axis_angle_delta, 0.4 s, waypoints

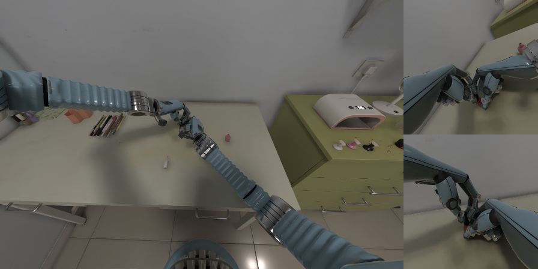R 637 113 24, 19 75 -64, 98 -18 8, 0, tips 17 72 128, 17 107 127, 7 66 80, -9 64 58, -22 62 51. L 638 117 68, 0 0 -100, -83 56 0, 6, tips 15 -75 126, 26 -95 127, 7 -100 127, -10 -64 58, -22 -63 51. Camera 155 3 509, 67 2 -74, 3 -100 0

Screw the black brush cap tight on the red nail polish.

right position: 0.0 0.0 -0.1; rotation: -0.90 -0.30 -0.33 0.1; thumb: 0.0 1.9 -0.6; index: 0.3 -2.1 -0.4; middle: 0.1 -0.1 -0.4; ring: 0.0 0.0 0.0; little: 0.1 0.0 0.0
left position: -0.1 0.0 0.2; rotation: 0.57 0.82 -0.03 0.4; gripper: 0.0; thumb: 0.1 -0.6 -0.2; index: -0.1 0.2 -0.1; middle: 0.0 0.7 -0.2; ring: 0.0 0.0 0.0; little: 0.1 0.0 0.0
